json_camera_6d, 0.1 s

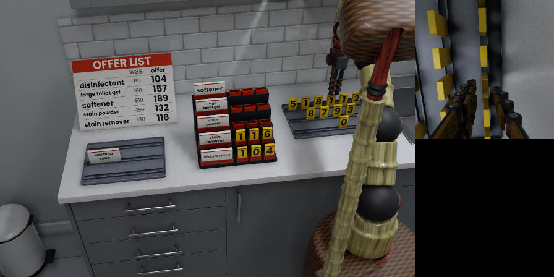R 546 -218 1886, 3 77 64, -11 -63 77, 26. Base. Camera 1142, -3 -77 -63
{"arm": {"position": [0.546, -0.218, 1.886], "rotation": [-0.994, 0.090, -0.067, -0.109, -0.632, 0.767], "gripper": 0.026}, "base": [0.000, 0.000, 0.000]}

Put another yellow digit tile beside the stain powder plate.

{"arm": {"position": [0.547, -0.211, 1.892], "rotation": [-0.994, 0.089, -0.067, -0.109, -0.632, 0.768], "gripper": 0.026}, "base": [0.000, 0.000, 0.000]}
